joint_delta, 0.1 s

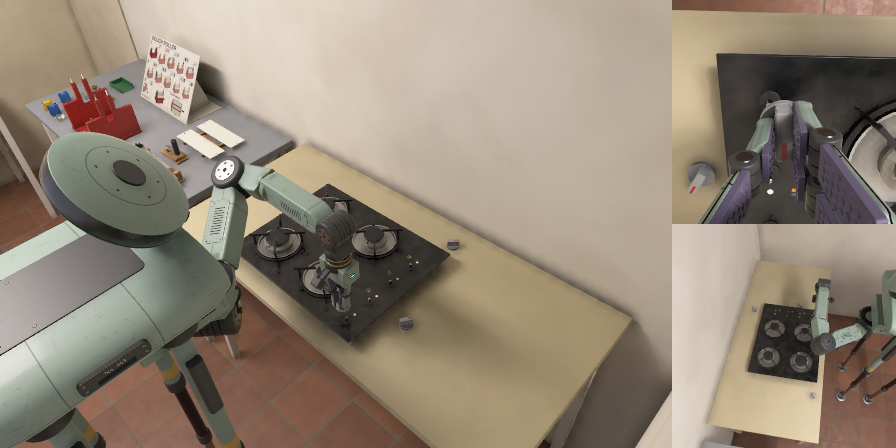R joints -47 109 69 135 62 92 88, 503 -132 939, 0 2 -100, -2 100 2, 11. Torso joints 616. Base. Camera -51 -806 1972, 48 58 -66, 72 -69 -8

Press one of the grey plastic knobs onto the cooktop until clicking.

R527478524513534492484489 T499 B500500500
